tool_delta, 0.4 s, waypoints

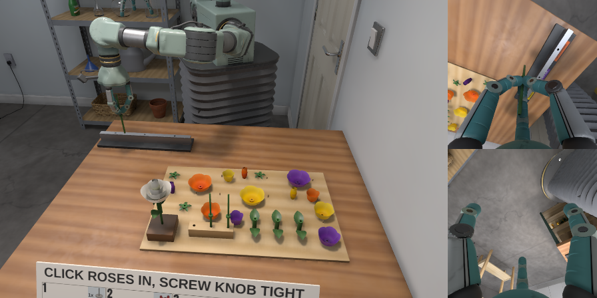R -443 328 1655, 0 100 0, 34 0 -94, 142, tips 0 -82 147, 71 41 147, -71 41 147. L -345 478 891, -2 100 -6, -76 2 64, 0, tips 0 8 146, 6 -3 146, -8 -4 146. Base. Camera 672, 0 58 81, 100 0 0

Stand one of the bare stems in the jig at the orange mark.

R500499500500500500500 L473611528499499500500t500493496i490505494m510507494 B500500500
